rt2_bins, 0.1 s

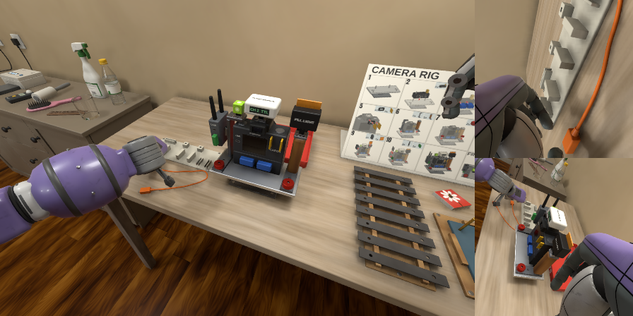R 393 -279 329, 0 0 -100, 77 64 1, 22, tips 15 21 124, 15 72 125, 6 43 74, -10 40 66. L 663 284 24, 23 64 -73, -96 26 -7, 14, tips 17 -27 106, 18 -67 108, 6 -43 74, -10 -40 66. Base. Head 0 40. Camera 190 0 438, 77 0 -64, 0 -100 0

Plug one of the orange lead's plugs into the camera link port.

0 128 128 128 128 128 128 197 128 128 128 128 128 128 128 128 128 128 128 128 129 128 124 128 128 128 218 128 128 128 128 128 128 128 128 128 128 128 128 128 128 128 128 128
